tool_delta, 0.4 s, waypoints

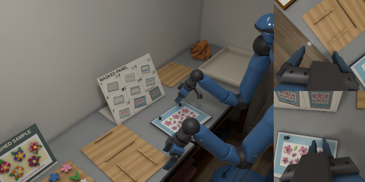R 208 1032 1321, -39 89 22, 50 0 87, 22. L 93 984 826, -42 91 4, 8 0 100, 94. Base. Camera 1107, -3 59 81, 100 4 0

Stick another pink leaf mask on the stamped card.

R577622539493499512500 L500500500 B500500500
